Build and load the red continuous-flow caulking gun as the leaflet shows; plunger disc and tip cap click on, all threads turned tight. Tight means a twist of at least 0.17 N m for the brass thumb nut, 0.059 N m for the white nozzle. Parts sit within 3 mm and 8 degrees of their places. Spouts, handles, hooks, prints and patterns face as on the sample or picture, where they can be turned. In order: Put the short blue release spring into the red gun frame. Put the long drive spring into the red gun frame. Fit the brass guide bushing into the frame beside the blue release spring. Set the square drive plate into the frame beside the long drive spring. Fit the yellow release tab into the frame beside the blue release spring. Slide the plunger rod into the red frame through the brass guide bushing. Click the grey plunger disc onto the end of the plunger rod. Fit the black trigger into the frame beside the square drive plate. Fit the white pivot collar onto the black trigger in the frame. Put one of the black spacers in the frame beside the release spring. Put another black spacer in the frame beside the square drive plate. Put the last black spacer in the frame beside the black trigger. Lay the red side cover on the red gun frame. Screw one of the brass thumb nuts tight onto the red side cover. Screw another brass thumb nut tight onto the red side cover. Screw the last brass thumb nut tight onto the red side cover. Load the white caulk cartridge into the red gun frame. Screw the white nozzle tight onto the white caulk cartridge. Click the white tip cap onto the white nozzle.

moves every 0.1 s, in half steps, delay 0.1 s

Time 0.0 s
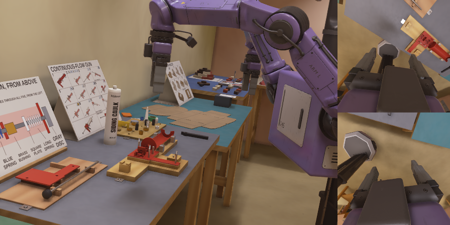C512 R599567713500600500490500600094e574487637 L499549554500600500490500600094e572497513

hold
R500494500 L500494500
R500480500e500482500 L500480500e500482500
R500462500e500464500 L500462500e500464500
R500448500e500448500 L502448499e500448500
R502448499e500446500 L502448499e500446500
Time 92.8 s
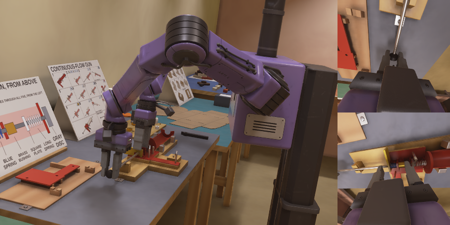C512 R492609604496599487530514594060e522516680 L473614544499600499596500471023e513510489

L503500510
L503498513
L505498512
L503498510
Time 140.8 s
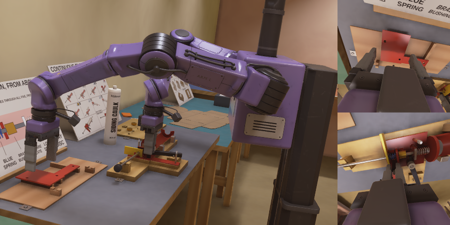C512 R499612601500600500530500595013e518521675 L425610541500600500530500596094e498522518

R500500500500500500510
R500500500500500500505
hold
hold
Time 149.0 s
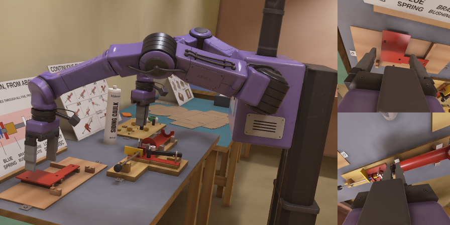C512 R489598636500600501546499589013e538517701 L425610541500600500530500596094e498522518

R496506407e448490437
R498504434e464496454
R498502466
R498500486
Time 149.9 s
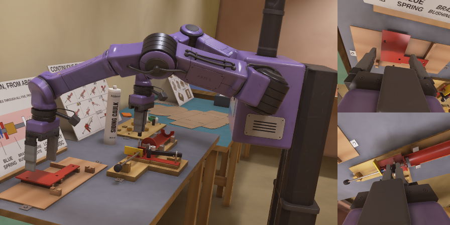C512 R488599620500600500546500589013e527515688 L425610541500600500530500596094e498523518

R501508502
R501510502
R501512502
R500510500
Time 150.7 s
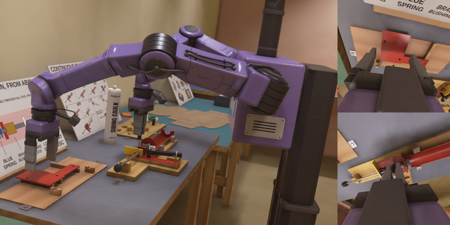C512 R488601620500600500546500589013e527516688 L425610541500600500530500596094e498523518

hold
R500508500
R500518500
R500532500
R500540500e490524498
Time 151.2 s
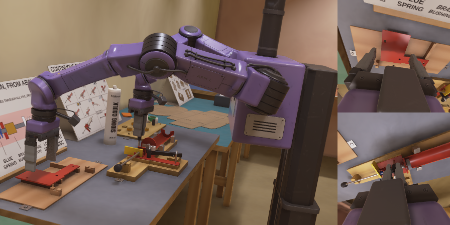C512 R488603620500600500546500589013e527517688 L425610541500600500530500596094e498523518

R500542500e489524496
R500538500e490524498
R500528500
R500516500
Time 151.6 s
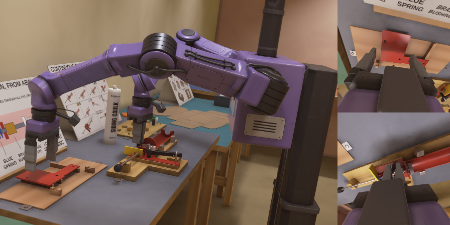C512 R488610620500600500546500589013e525520687 L425610541500600500530500596094e498522518

R500508500
hold
hold
R500500500500500500510
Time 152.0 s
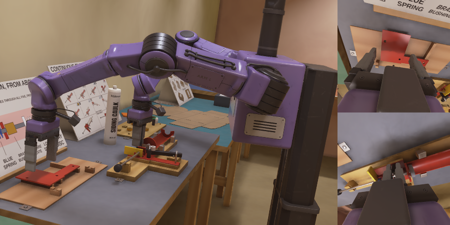C512 R488612620500600500546500589013e524522687 L425610541500600500530500596094e498522518

R500500500500500500505
hold
R502500499
R502494499
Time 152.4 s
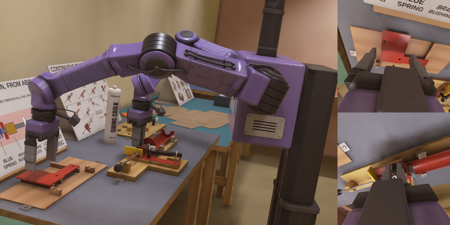C512 R488612620500600500546500589018e524522687 L425610541500600500530500596094e498522518

R502486499
R501470502
R501452504
R501442520e525476524
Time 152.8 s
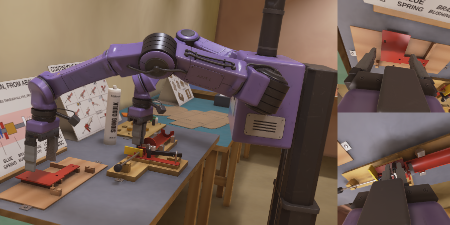C512 R488609620500600500546500589018e525520687 L425610541500600500530500596094e498522518

R505442543e539480541
R507454575e555490561
R510468603e571502576
R512480620e580512581
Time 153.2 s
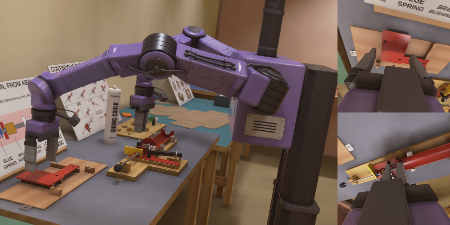C512 R489600628500600500546500589018e531517693 L425610541500600500530500596094e498523518

R514488629e588518578
R515492631502500499510e591526572
R513496632
R515498633
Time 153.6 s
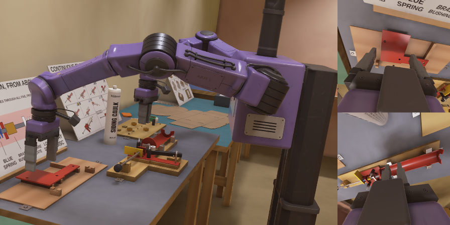C512 R492597649500600499546501589028e546519707 L425610541500600500530500596094e498523518

R514500636
R514502636
R513502635
R512504633
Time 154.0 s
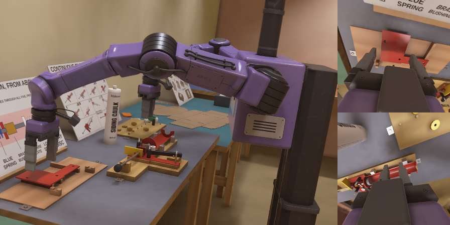C512 R494597672500600499546501589028e562525716 L425610541500600500530500596094e498522518

R513504635
R513506635
R514508636
R514510636
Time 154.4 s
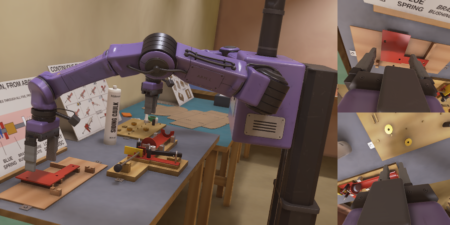C512 R496598695500600499546501589028e575532719 L425610541500600500530500596094e498522518

R514514636
R515516633
R513520632
R513524625
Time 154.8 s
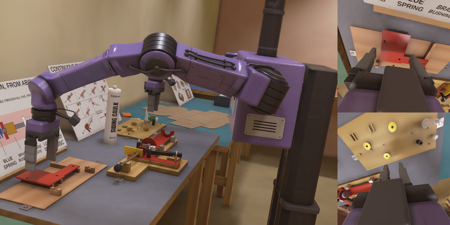C512 R499600717500600499546501589028e582537720 L425610541500600500530500596094e498522518

R511532616
R510534596
R508534569
R503524541
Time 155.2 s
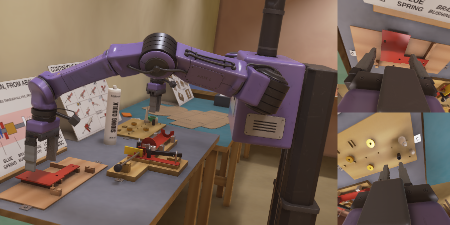C512 R501605736500600499546501589028e582538720 L425610541500600500530500596094e498522518

hold
hold
hold
hold
R500508500
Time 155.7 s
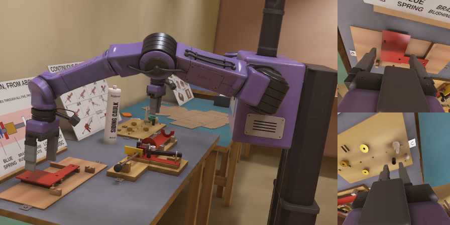C512 R501607740500600500546500589028e581537720 L425610541500600500530500596094e498522518

R500518500
R501532502
R500542500
R500544500
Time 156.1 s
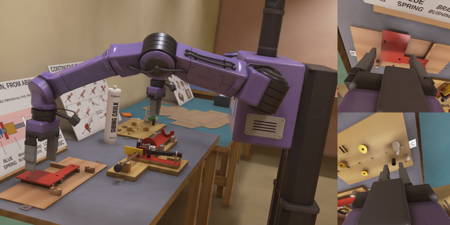C512 R501610740500600500546500589028e580537720 L425610541500600500530500596094e498522518

R502538499
R502526499
R500514500
R500506500
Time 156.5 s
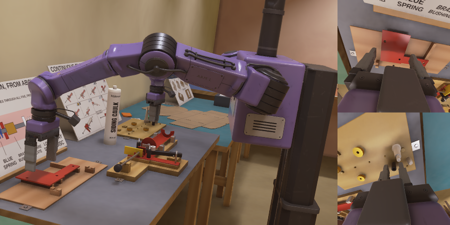C512 R501617740501600500546500589028e578537720 L425610541500600500530500596094e498522518

hold
hold
R500500500500500500482
hold
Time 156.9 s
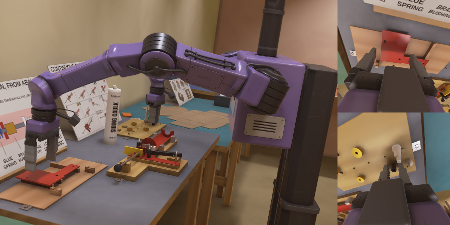C512 R501618740500600500546500589028e578537720 L425610541500600500530500596094e498522518

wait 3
R500500500500500500497
R500500500500500500506
hold
hold
R502492499
R501482494
R500464482501498502500
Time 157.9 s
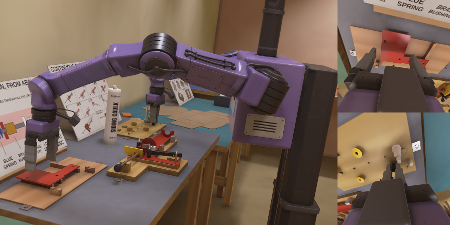C512 R501618740501600500546500589013e578537720 L425610541500600500530500596094e498522518

R500450466500494500500
R503444438500486500500
R504446411499480498500
R505456390500472500500
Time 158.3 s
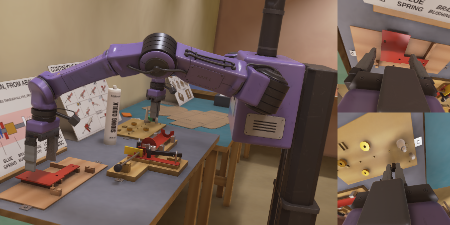C512 R501612736500600501544500590013e582538720 L425610541500600500530500596094e498522518

R506466378500466500500
R507474374499464498500
R509478373499462498500
R509482373497462500500
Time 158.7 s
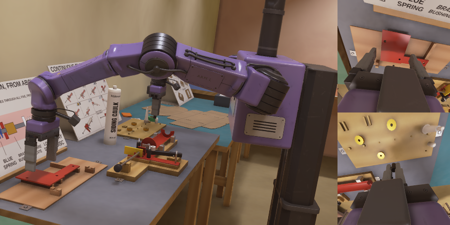C512 R502604715500600501526499597013e585540720 L425610541500600500530500596094e498522518

R511486372497462500500
R511488369497462500500
R514488366499462498500
R515490368499462498500e452472498
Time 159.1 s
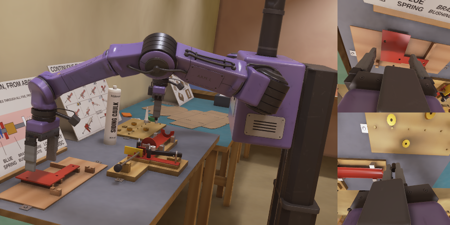C512 R503601694499600501504499600013e583538720 L425610541500600500530500596094e498522518

R515490368499462498500e444470495
R518494368497462500500
R519494370497462500500
R522494370497462500500
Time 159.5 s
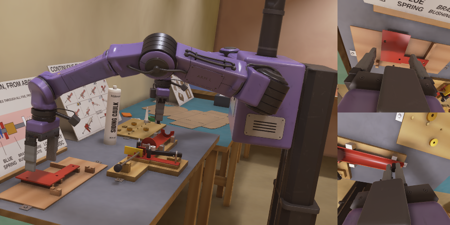C512 R505599672500600501482499598013e573532719 L425610541500600500530500596094e498522518

R522494370499462498500
R524496369500462500500e401456460
R525498367500462500500
R526498369497462500500
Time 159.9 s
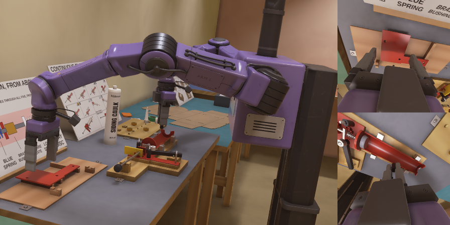C512 R509598650500600501460499592013e558524714 L425610541500600500530500596094e498522518

R528498370497462500500
R529498372497462500500e400472420
R529500372497464500500e402478410
R530500374497464500500e408486402
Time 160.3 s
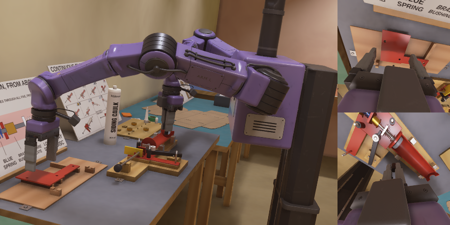C512 R513598628500600501441499581013e541517702 L425610541500600500530500596094e498522518

R530502374497464500500e415488394
R531504378497468500500e425494394
R530504386497474500500e436498395
R526506409499482498500
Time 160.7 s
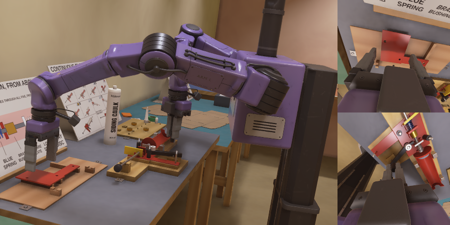C512 R518598607499600501426499567013e526515685 L425610541500600500530500596094e498522518

R517506436
R509504464
hold
hold
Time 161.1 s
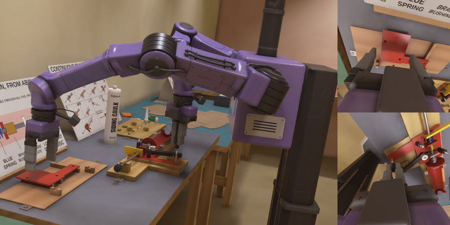C512 R522599594500600501421499561013e519514672 L425610541500600500530500596094e498522518

hold
hold
hold
R500502500 L500506500
R500504500 L500516500
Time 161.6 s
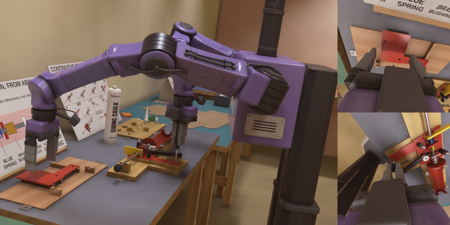C512 R522599594500600500421500561013e519514672 L425610541500600500530500596094e498522518

R501508502 L500532500
R500510500 L500544500
R500512500 L500546500
R498510501 L500538500
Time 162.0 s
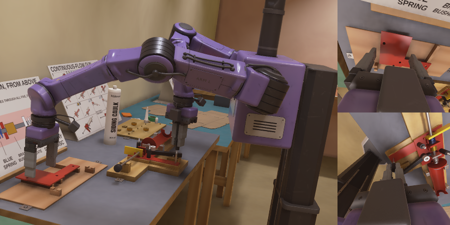C512 R522600594500600500421500561013e519515672 L425615541500600500530500596094e498525518

R498508501 L500526500
R501506502 L500514500
hold
hold
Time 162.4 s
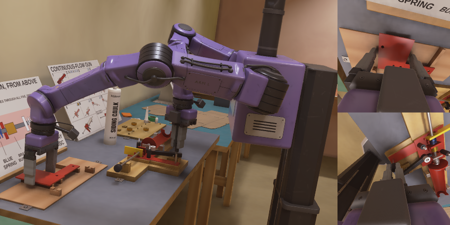C512 R522602594500600500421500561013e518515672 L425620541500600500530500596094e497529519

hold
L500500500500500500482
hold
hold
L500500500
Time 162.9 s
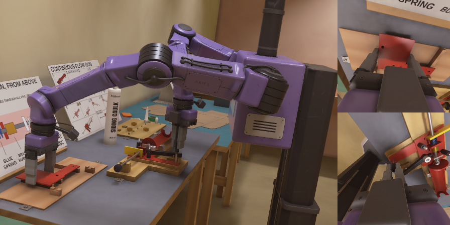C512 R522602594500600500421500561013e518515671 L425620541500600500530500596080e497529519

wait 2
R500508500
R500518500
R500532500e492526499
R500540500
R500544500
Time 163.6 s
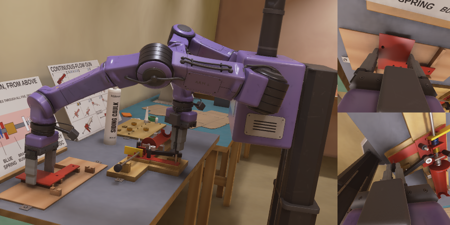C512 R522604594500600500421500561013e518517671 L425620541500600500530500596081e497529519

R500538500
R500528500
R500516500
R500508500
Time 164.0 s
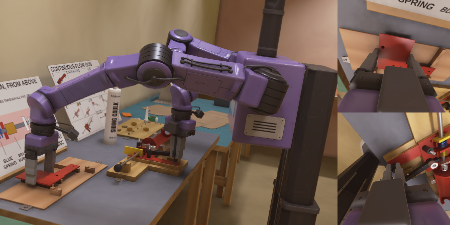C512 R522611594500600501421500561013e516521670 L424620541500600500530500596081e497529519

R500502500
hold
hold
R500502500500500500510
R500502500500500500505
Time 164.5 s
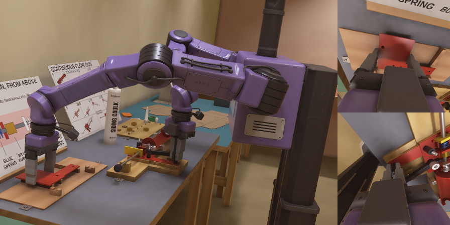C512 R522612594500600500421500561013e516522670 L425620541500600500530500596081e497529519

R500500500
hold
R500494500 L500496500500500500492
R500486500 L500488500
